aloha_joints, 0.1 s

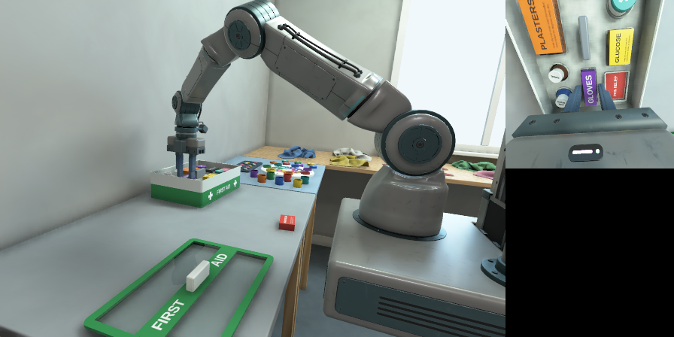R joints -5 53 -35 78 32 59 55, 651 -162 879, 0 1 -100, -100 2 0, 32. Torso joints 506. Base. Camera 155 599 1097, 33 -92 -20, -94 -35 6
[-0.083, 0.931, -0.603, 1.364, 0.566, 1.024, 0.965, 0.29, 0.506, 0.000, 0.000, 0.000]

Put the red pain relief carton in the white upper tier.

[-0.099, 0.880, -0.617, 1.400, 0.548, 1.039, 0.965, 0.29, 0.506, 0.000, 0.000, 0.000]
